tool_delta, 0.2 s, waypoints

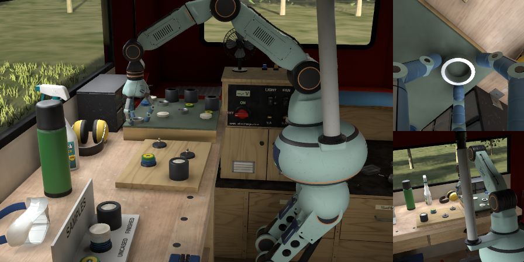R -217 533 1668, 0 100 1, -100 0 -4, 54, tips 0 -35 147, 31 18 146, -30 18 147. Base. Camera 609, 0 33 94, 100 0 0

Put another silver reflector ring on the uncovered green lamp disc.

R500500500501500501490t500505500i496498500m504497500 B500500500
